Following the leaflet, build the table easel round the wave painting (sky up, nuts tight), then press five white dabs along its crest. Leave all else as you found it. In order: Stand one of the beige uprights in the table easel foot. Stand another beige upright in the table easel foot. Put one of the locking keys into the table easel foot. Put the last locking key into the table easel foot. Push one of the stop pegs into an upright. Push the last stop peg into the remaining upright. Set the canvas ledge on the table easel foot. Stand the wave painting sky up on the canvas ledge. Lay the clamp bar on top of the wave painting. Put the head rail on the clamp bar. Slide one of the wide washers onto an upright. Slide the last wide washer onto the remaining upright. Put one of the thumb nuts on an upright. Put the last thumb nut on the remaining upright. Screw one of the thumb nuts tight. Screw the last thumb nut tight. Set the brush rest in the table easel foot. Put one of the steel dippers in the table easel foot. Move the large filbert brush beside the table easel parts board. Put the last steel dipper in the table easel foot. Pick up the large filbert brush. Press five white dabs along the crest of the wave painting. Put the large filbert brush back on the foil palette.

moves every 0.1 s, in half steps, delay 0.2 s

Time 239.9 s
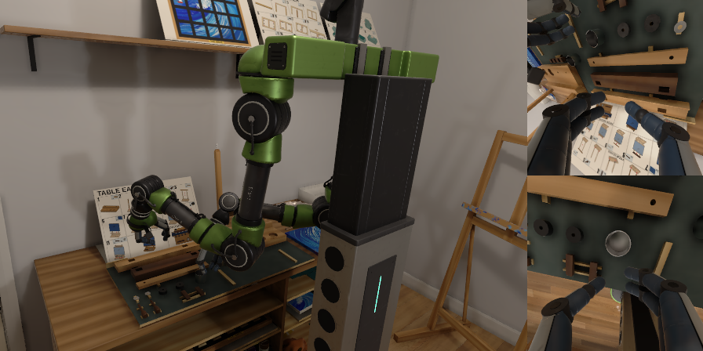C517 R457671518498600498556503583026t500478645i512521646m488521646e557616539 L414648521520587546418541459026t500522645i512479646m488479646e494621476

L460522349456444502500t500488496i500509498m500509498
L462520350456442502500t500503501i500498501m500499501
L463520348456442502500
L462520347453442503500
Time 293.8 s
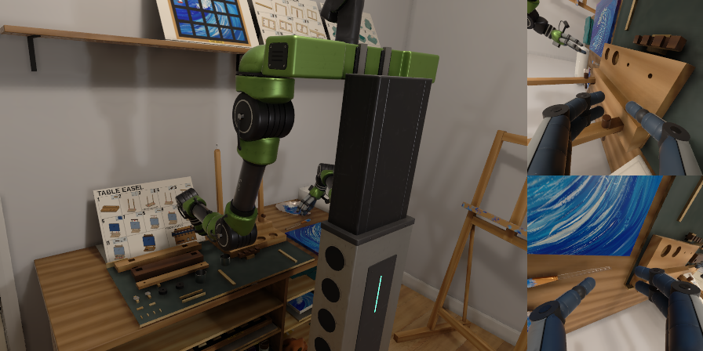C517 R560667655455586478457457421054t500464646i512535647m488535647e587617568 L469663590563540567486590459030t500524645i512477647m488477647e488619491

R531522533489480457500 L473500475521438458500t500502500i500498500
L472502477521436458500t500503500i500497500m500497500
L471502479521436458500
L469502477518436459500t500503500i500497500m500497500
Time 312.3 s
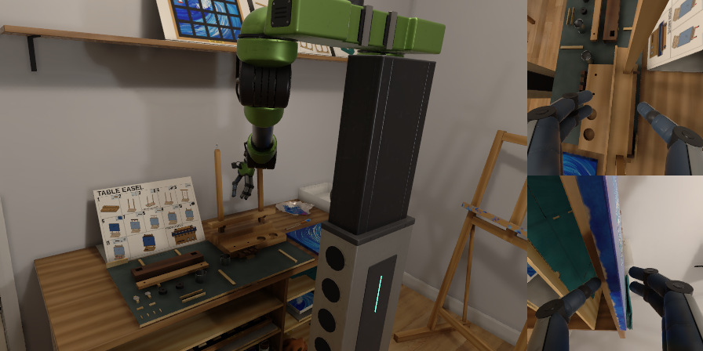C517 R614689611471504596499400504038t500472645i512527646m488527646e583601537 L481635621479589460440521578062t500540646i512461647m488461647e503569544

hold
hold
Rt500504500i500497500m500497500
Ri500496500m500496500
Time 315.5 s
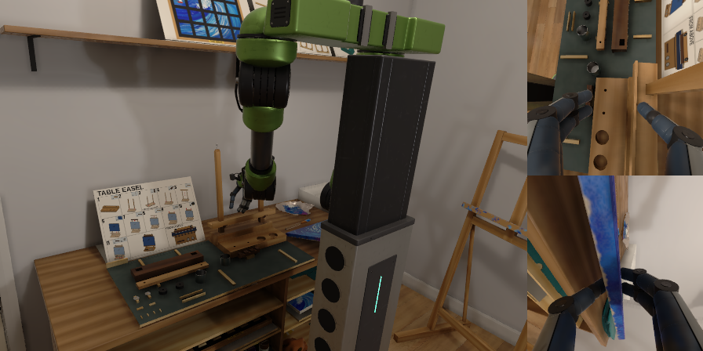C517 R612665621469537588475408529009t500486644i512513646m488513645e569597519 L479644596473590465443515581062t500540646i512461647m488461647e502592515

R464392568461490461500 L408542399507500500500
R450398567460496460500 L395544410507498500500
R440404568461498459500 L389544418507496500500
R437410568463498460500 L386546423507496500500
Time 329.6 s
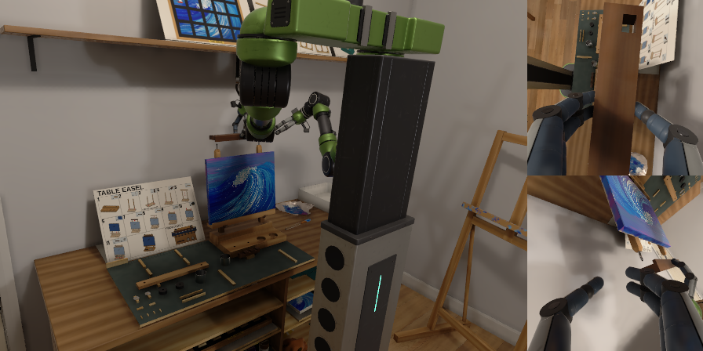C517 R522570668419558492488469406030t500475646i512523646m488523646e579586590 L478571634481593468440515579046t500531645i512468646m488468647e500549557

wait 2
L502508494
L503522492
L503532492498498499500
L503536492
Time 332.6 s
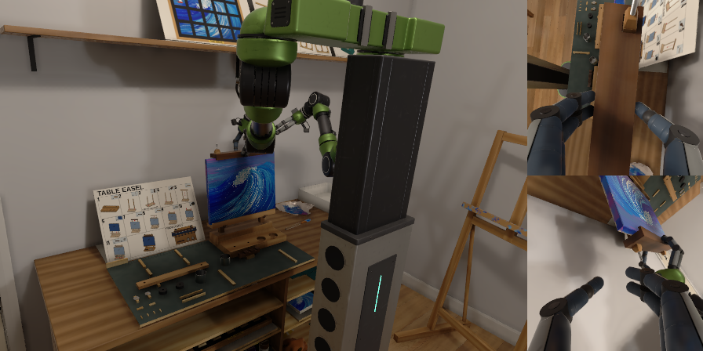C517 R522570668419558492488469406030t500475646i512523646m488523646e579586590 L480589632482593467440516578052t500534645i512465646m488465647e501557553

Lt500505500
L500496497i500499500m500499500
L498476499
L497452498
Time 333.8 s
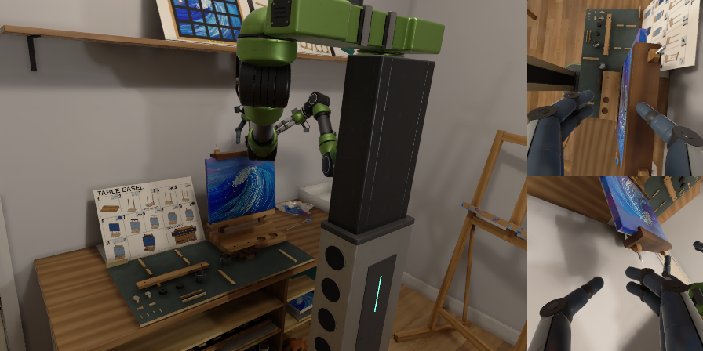C517 R522570668419558492488469406030t500475646i512523646m488523646e579586590 L484575613480594471440512579057t500537645i512464647m488464647e503567545

L461594384505502506500t500497500i500502500m500502500
L452604390t500490498i500509499m500509499
L447608396502500504500t500502501i500500501m500501500
L444610404t500500501i500502500m500502500
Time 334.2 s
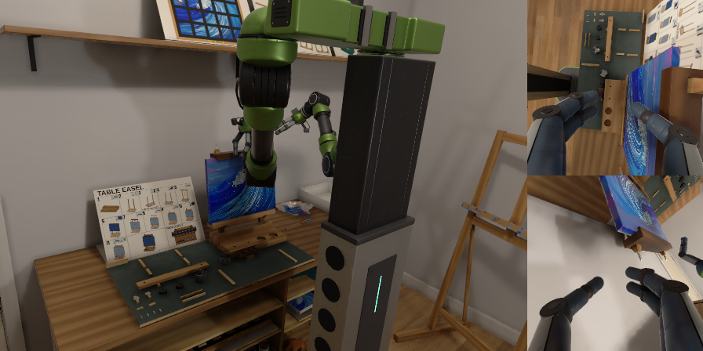C517 R522570668419558492488469406030t500475646i512523646m488523646e579586590 L479588596477594475441507580045t500531645i512469646m488469646e502585526

L439614410500500503500
L434614414500500503500t500499500i500502500m500502500
L432616417t500496500i500503500m500503500
L430614420502500501500t500498500i500502500m500502500
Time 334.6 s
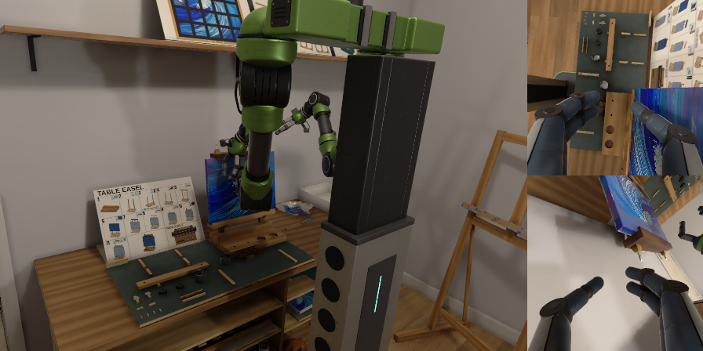C517 R522570668419558492488469406030t500475646i512523646m488523646e579586590 L469607581476594475441506580043t500530645i512471646m488471646e499595506

L430616420t500496499i500503499m500503499
L431614422t500488497i500509498m500509498
L432616420503500502500t500498500i500501500m500501500
L432614420t500493499i500505500m500505500
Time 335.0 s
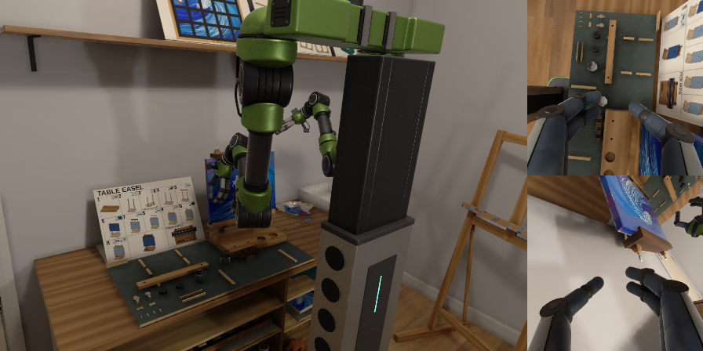C517 R521570668419558492488469406030t500475646i512523646m488523646e579586590 L456629567475594475440505580028t500522644i512477645m488477645e498600488

L432614417503500502500t500506502i500497502m500496502
L432614417503500502500m500497501
L432614417503500502500i500497501
L435614417505500504500
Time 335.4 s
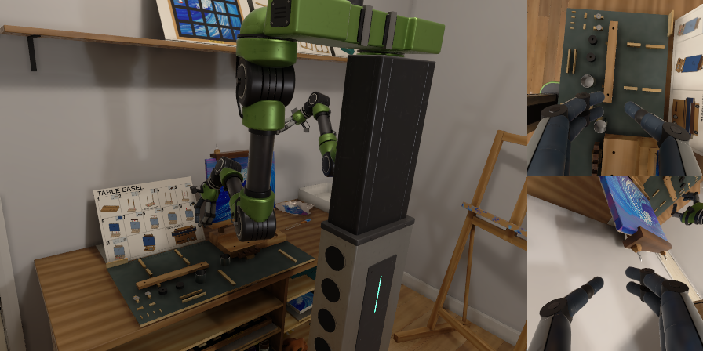C517 R521570668419558492488469406030t500475646i512523646m488523646e579586590 L446646556475594477440504580032t500524645i512476647m488475647e501601474

L436614415505498504500
L439610418505498504500
L456580438
L476542465
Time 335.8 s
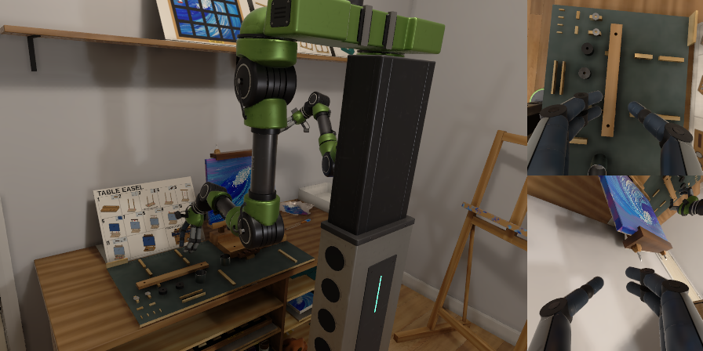C517 R521570668419558492488469406030t500475646i512523646m488523646e579586590 L434667540474594478439501579036t500527646i512474647m488474647e505601467

hold
L498502496
hold
hold
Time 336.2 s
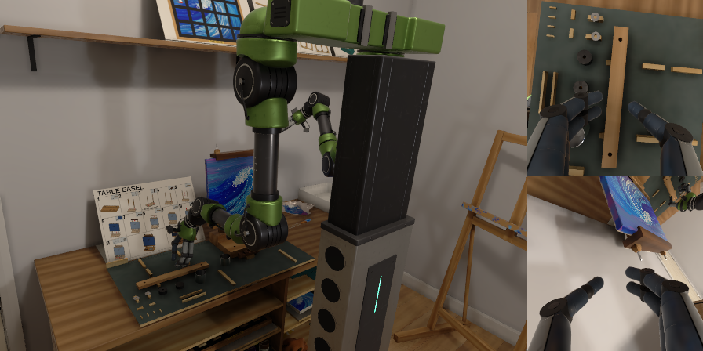C517 R521570668419558492488469406030t500475646i512523646m488523646e579586590 L432670538473594479439500580036t500527646i512474647m488474647e506601466

hold
hold
L502498501
hold
L502500501
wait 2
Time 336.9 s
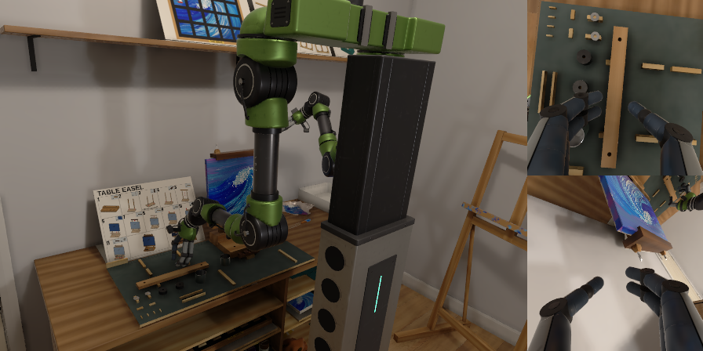C517 R521570668419558492488469406030t500475646i512523646m488523646e579586590 L432670538473594479439500580036t500527646i512474647m488474647e506601466

hold
L501532498
L501564498
L501576498
L501562498
L500536500
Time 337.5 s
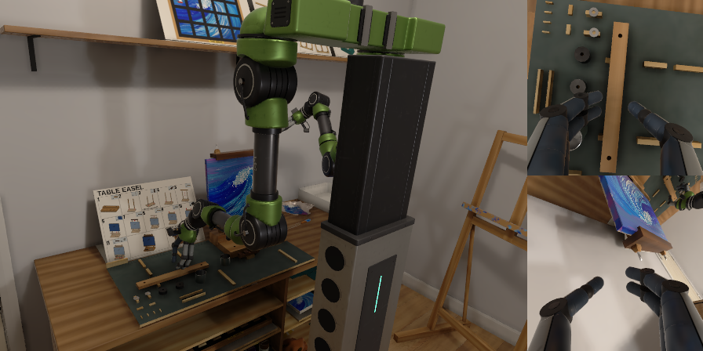C517 R521570668419558492488469406030t500475646i512523646m488523646e579586590 L432678538473594479439501579036t500527646i512474647m488474647e505601468

hold
hold
Lt500496500i500505500m500504500
Lt500495500i500506500m500505500
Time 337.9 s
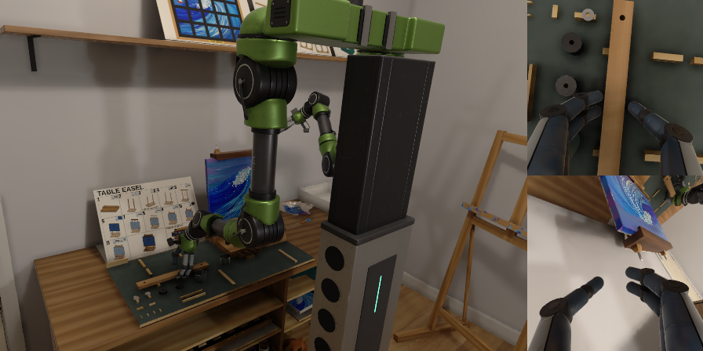C517 R521570668419558492488469406030t500475646i512523646m488523646e579586590 L432683538473594479439501579036t500527646i512474647m488474647e504601469

Lt500495500m500505500
Lt500495500i500506500m500505500
L500500497502500501500t500495500i500503500m500505500
Lt500500499i500501499m500505500
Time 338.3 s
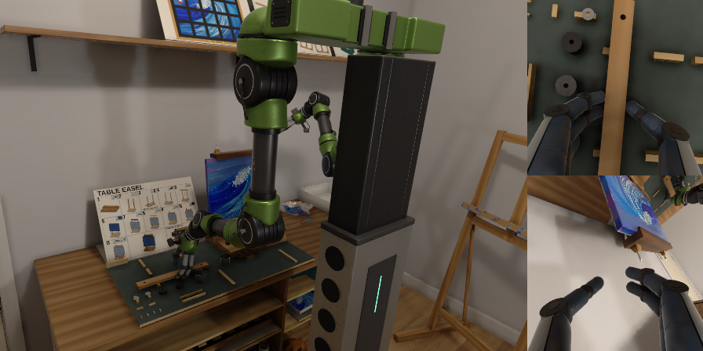C517 R521570668419558492488469406030t500475646i512523646m488523646e579586590 L432683538473594479439500580026t500522646i512479647m488478647e504601469

Lt500494498i500506498m500504499
L500500497t500484494i500514495m500511496
Lt500475489i500520492m500518493
Lt500474487i500522491m500520492
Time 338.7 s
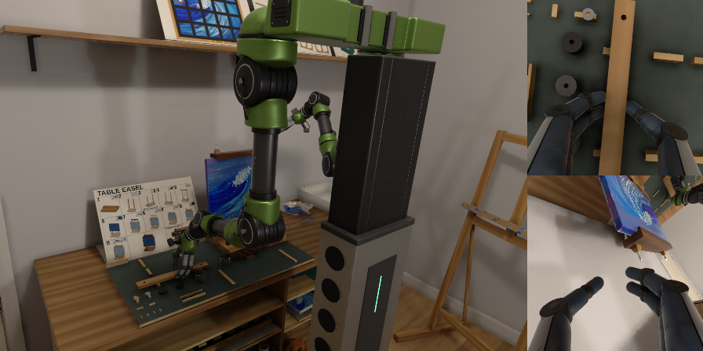C517 R522570668419558492488469406030t500475646i512523646m488523646e579586590 L432683538473594479439500580024t500521645i512480647m488480647e504601469

hold
Lt500476489
Li500523491m500521492
hold
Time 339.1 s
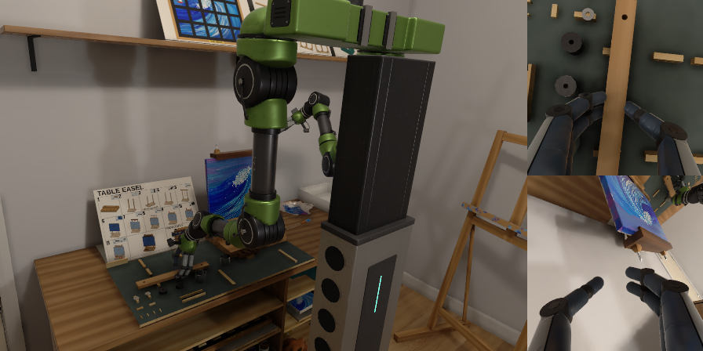C517 R521570668419558492488469406030t500475646i512523646m488523646e579586590 L432683538473594479439500580022t500519644i512480647m488480647e504601469

hold
L501462498
L502424501
L507388508
L514374515497498500500
L529368531
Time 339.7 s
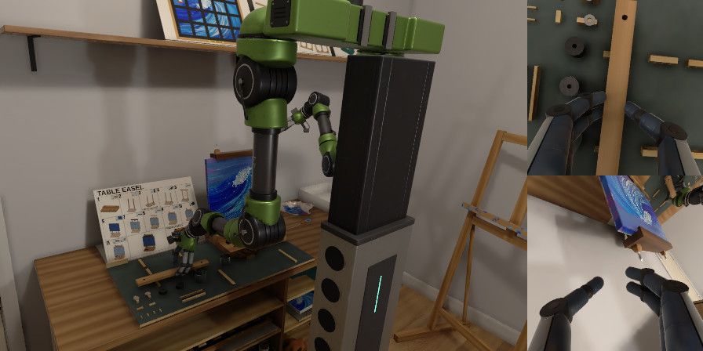C517 R521570668419558492488469406030t500475646i512523646m488523646e579586590 L432676539473594480439500580022t500519644i512480647m488480647e506601466

L540368547494498501500
L551372563
L559376568
L564378572498500499500
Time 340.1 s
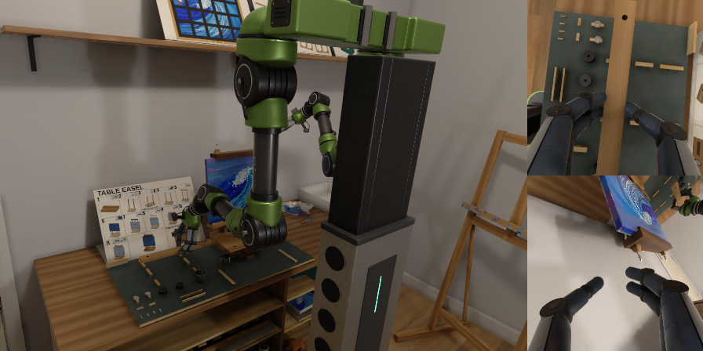C517 R521570668419558492488469406030t500475646i512523646m488523646e579586590 L437654544472593478439500579022t500519644i512480647m488480647e504601467

L566380572
L565382573
L567382574
L567382574
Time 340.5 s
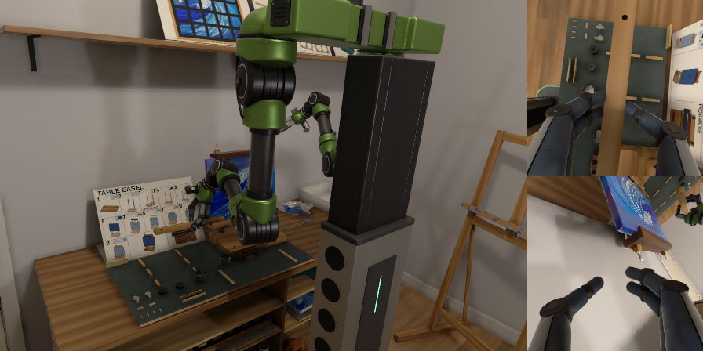C517 R521570668419558492488469406030t500475646i512523646m488523646e579586590 L447634556472593477439501579022t500519644i512480647m488480647e500601476

L567382574
L567382574
L566382576501500498500
L564384578
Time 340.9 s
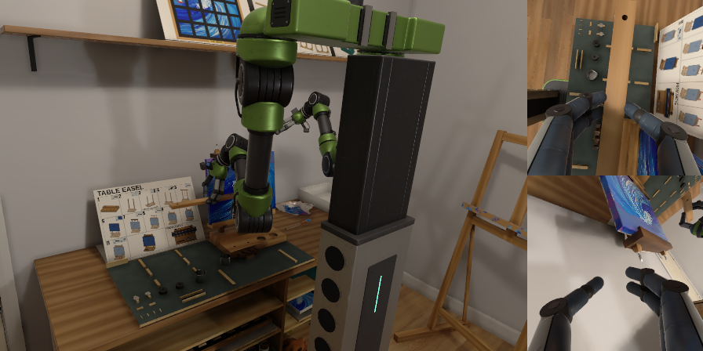C517 R521570668419558492488469406030t500475646i512523646m488523646e579586590 L458615569472593477439501579022t500519644i512480647m488480647e498599493

L562386581
L557390587500500497500
L553394594498500496500
L544400602498500496500
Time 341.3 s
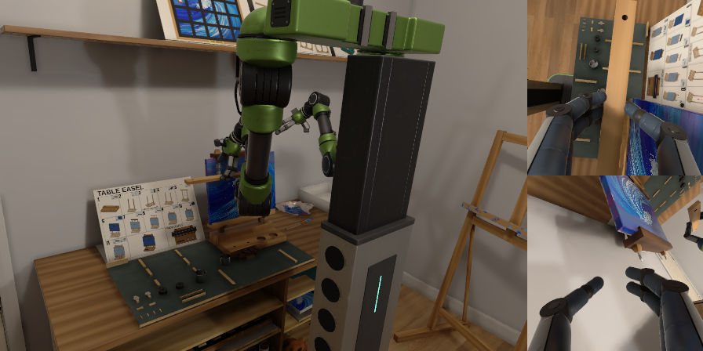C517 R522570668419558492488469406030t500475646i512523646m488523646e579586590 L470594584473593477439501579022t500519644i512480647m488480647e499592513

L538404610498500496500
L530410617496500495500
L524416622496500495500t500477490m500521491
L518424628496500495500
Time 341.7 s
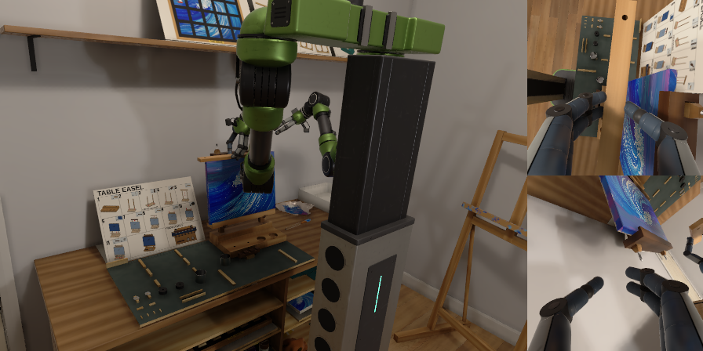C517 R522570668419558492488469406030t500475646i512523646m488523646e579586590 L477578603475594475439504579022t500519644i512480647m488480647e502578534

L512430631496500495500
L509440626496500492500
L505454614496500492500
L501482586495500494500
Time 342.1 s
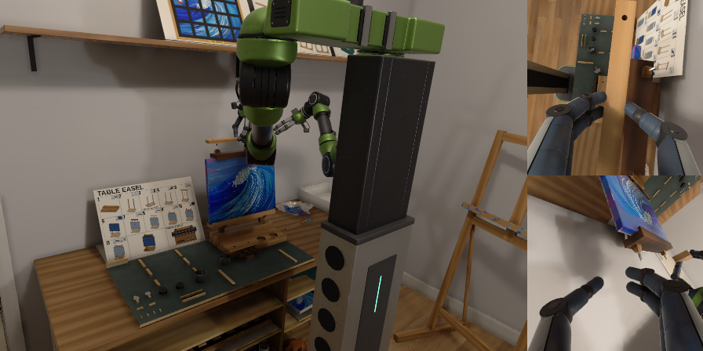C517 R522570668419558492488469406030t500475646i512523646m488523646e579586590 L479567622477593472439509579022t500519644i512480647m488480646e502557552

L498510556495500494500
L497542528
L496560512
L496552502
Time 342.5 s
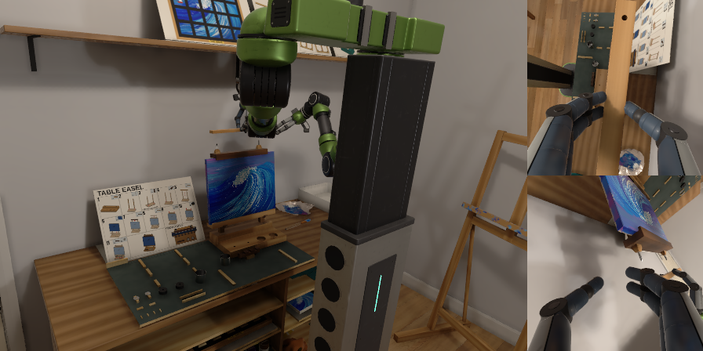C517 R522570668419558492488469406030t500475646i512523646m488523646e579586590 L480566637481593468439515578022t500519644i512480647m488480646e501543560

hold
hold
hold
L501498496
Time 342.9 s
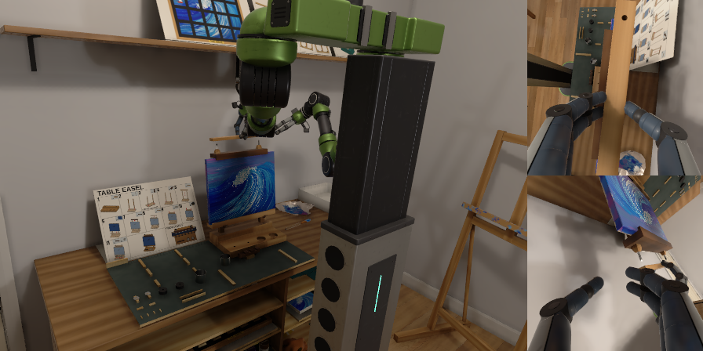C517 R521570668419558492488469406030t500475646i512523646m488523646e579586590 L480572638482593468439515578022t500519644i512480647m488480646e501545559

hold
hold
L499498494
L499498492
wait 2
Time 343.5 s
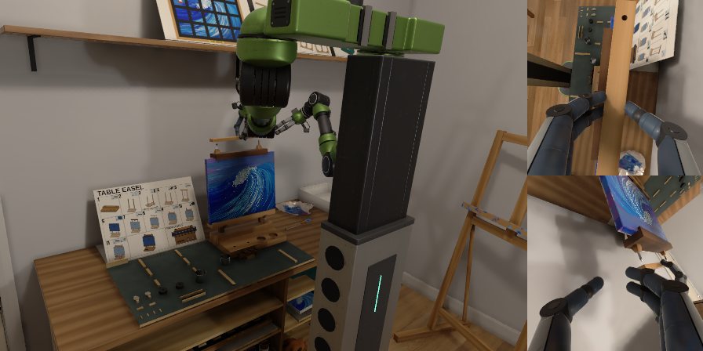C517 R522570668419558492488469406030t500475646i512523646m488523646e579586590 L480573638482593468439515578022t500519644i512480647m488480646e501545559

hold
hold
L500502497496498499500
L500506497493498500500
L500510497t500477491m500522491
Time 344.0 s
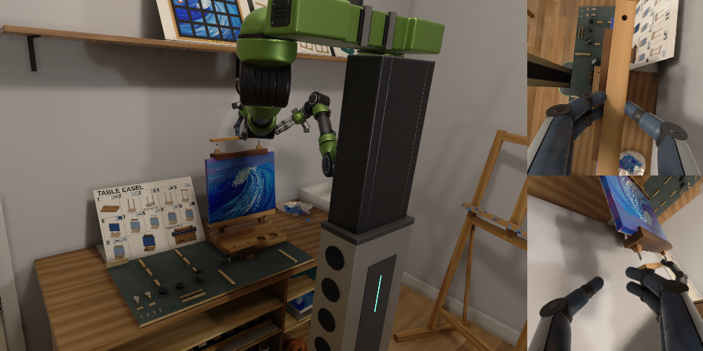C517 R522570668419558492488469406030t500475646i512523646m488523646e579586590 L480573637482593468439515578022t500519644i512480647m488480646e501545559

L501510496497498500500
L502512494
L502512494
L500512493
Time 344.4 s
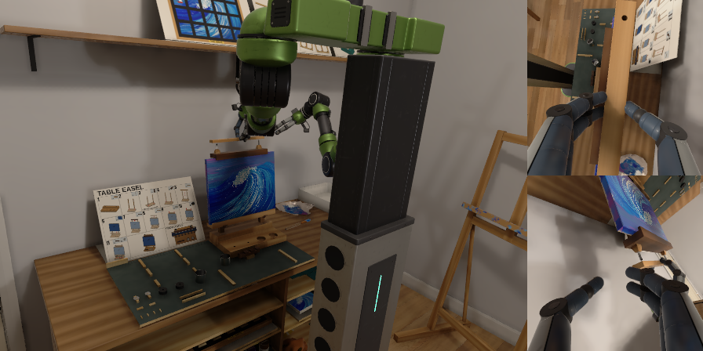C517 R522570668419558492488469406030t500475646i512523646m488523646e579586590 L480575637482592465438517577022t500520645i512481647m488481646e501544560

L500510493
L500510493
L502510494
L502512494
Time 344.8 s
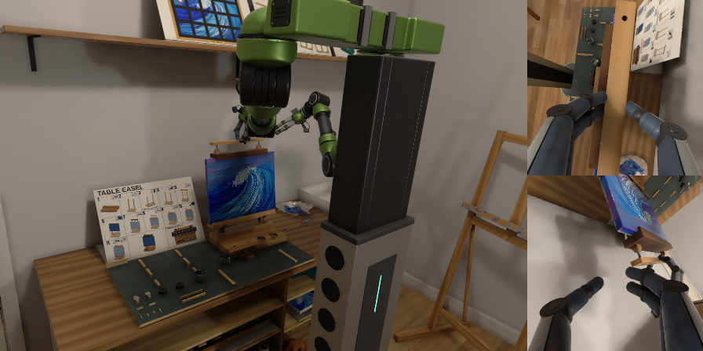C517 R522570668419558492488469406030t500475646i512523646m488523646e579586590 L480577637482592465438517577022t500520645i512481647m488481646e501545559

L502512494
L500512493
L500512493
L500512493
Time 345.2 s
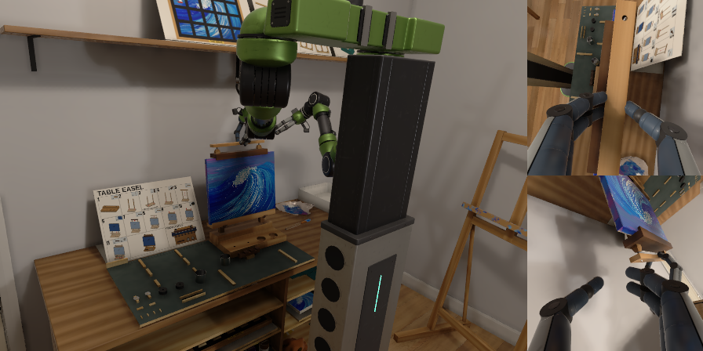C517 R522570668419558492488469406030t500475646i512523646m488523646e579586590 L480579637482592465438517577022t500520645i512481647m488481646e501546558

L502510494
L501506496
hold
hold
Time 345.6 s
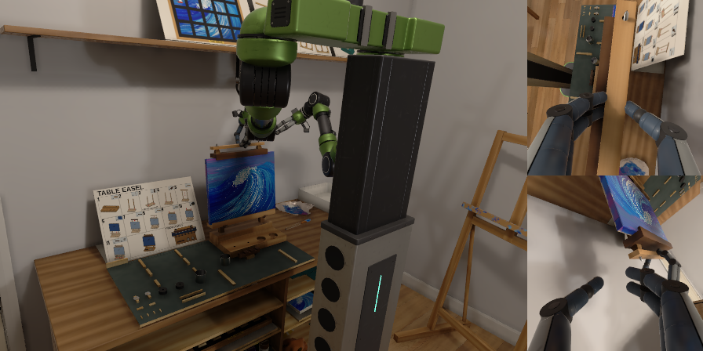C517 R522570668419558492488469406030t500475646i512523646m488523646e579586590 L480581637482592465438517577022t500520645i512481647m488481646e501547558

Lt500478491i500521492m500520491
Lt500480492i500519492m500518492
Lt500485495i500514495m500514495
Lt500495499i500505499m500505499
Lt500501500i500499500m500499500
Lt500502500i500498500m500498500
Lt500503500i500497500m500497500
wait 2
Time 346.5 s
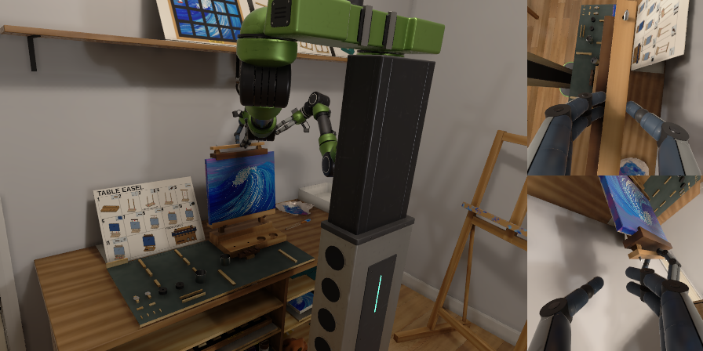C517 R522570668419558492488469406030t500475646i512523646m488523646e579586590 L480581637482592465438517577028t500523645i512478647m488478646e501547558

Li500498500m500499500
Lt500503500i500495500m500496500
Lt500504500
hold
Lm500498500
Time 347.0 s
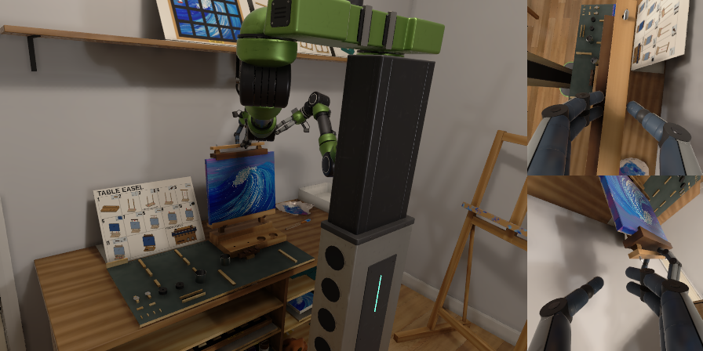C517 R522570668419558492488469406030t500475646i512523646m488523646e579586590 L480581637482592465438517577035t500526645i512474647m488475647e501548558

L500494497
L497470498
L498444496
L505428476
L515428449
